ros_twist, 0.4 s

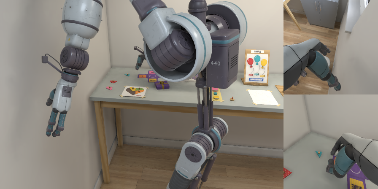R 745 -477 79, 34 24 -91, 57 -82 0, 6, tips 25 39 133, 27 78 135, 9 54 93. L 364 512 272, 58 18 -80, 75 -51 42, 119, tips 21 14 152, 30 -130 154, 6 -130 154. Base. Camera -440 938 788, 56 -69 -45, -79 -62 -2

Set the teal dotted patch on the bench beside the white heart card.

right_twist: {linear: {x: 0.065, y: -0.108, z: -0.053}, angular: {x: 0.02, y: -0.02, z: 0.35}}
right_gripper: {position: 0.007}
right_thumb: {thumb_x: 0.000, thumb_y: 0.000, thumb_z: 0.000}
right_index: {index_x: 0.000, index_y: 0.000, index_z: 0.000}
right_middle: {middle_x: 0.000, middle_y: 0.000, middle_z: 0.000}
left_twist: {linear: {x: 0.000, y: 0.000, z: 0.000}, angular: {x: 0.00, y: 0.00, z: 0.00}}
left_gripper: {position: 0.119}
left_thumb: {thumb_x: 0.000, thumb_y: 0.000, thumb_z: 0.000}
left_index: {index_x: 0.000, index_y: 0.000, index_z: 0.000}
left_middle: {middle_x: 0.000, middle_y: 0.000, middle_z: 0.000}
cmd_vel: {linear: {x: 0.000, y: 0.000}, angular: {z: 0.000}}
